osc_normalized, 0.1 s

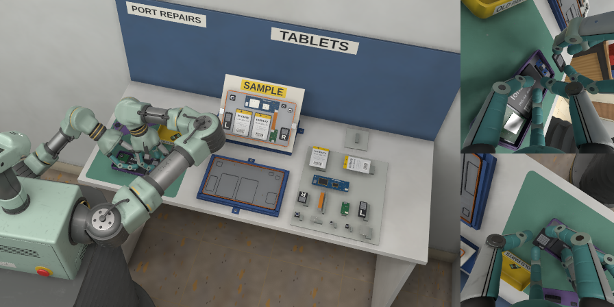R 423 -224 61, -3 -28 -96, 9 96 -28, 29, tips 0 -17 145, 23 10 146, -23 9 147. L 433 -149 27, -17 -79 -59, -14 -57 81, 14, tips 0 15 147, 14 -7 147, -13 -7 147. Base. Camera -597 -644 1499, 60 10 -79, 17 -99 0

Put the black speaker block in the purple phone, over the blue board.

[-0.001, 0.002, -0.012, 0.000, 0.000, 0.000, 0.80, 0.000, 0.000, 0.000, 0.000, 0.000, 0.000, 0.000, 0.000, 0.000, 0.000, 0.000, 0.000, 0.000, 0.000, 0.000, 0.31, 0.000, 0.000, 0.000, 0.000, 0.000, -0.006, 0.000, 0.000, 0.000, 0.000, 0.000, 0.000]
